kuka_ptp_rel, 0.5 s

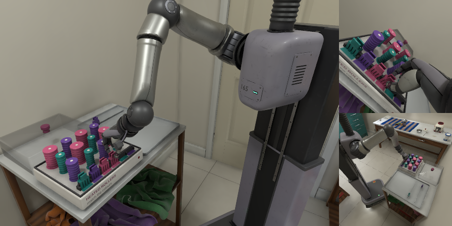R joints 119 5 24 99 84 60 -35, 523 -143 95, 5 -9 -99, 53 -84 10, 9, tips 12 24 104, 13 54 105, 6 36 59, -8 34 53. Torso joints 811. Base. Camera 610 445 521, -39 -80 -45, -90 44 1

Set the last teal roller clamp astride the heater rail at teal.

PTP_REL {A1 5.33, A2 2.41, A3 0.41, A4 3.56, A5 1.51, A6 0.77, A7 -2.68}
GRIP(11.5)
SET_thumb({thumb_x -0.2, thumb_y -2.2, thumb_z 0.0})
SET_index({index_x 0.3, index_y 1.2, index_z 0.1})
SET_middle({middle_x 0.0, middle_y -0.1, middle_z 1.1})
SET_ring({ring_x 0.0, ring_y -0.9, ring_z 1.3})
